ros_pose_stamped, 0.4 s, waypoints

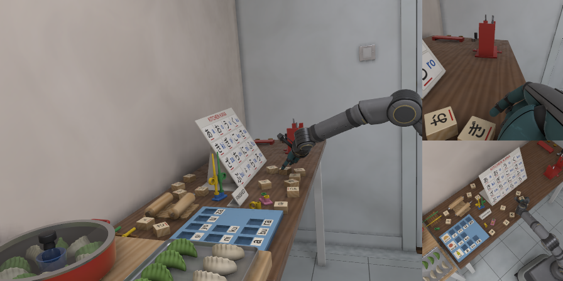R 654 -87 39, 64 -12 -76, -18 -98 1, 34, tips 13 7 105, 13 71 106, 5 37 62. Base. Camera 219 1181 404, 52 -84 -18, -86 -50 -10
pose: {position: {x: 0.6545, y: -0.0869, z: 0.0394}, orientation: {x: 0.933, y: -0.084, z: 0.348, w: 0.035}}
gripper: {position: 0.0342}
thumb: {thumb_x: 0.0127, thumb_y: 0.0071, thumb_z: 0.1048}
index: {index_x: 0.0128, index_y: 0.0712, index_z: 0.1058}
middle: {middle_x: 0.0053, middle_y: 0.0367, middle_z: 0.0615}
base: {forward: 0.0000, left: 0.0000, turn_left: 0.000}

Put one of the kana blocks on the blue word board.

pose: {position: {x: 0.6664, y: -0.0941, z: 0.0220}, orientation: {x: 0.933, y: -0.083, z: 0.349, w: 0.034}}
gripper: {position: 0.0292}
thumb: {thumb_x: 0.0127, thumb_y: 0.0104, thumb_z: 0.1048}
index: {index_x: 0.0128, index_y: 0.0682, index_z: 0.1058}
middle: {middle_x: 0.0053, middle_y: 0.0358, middle_z: 0.0626}
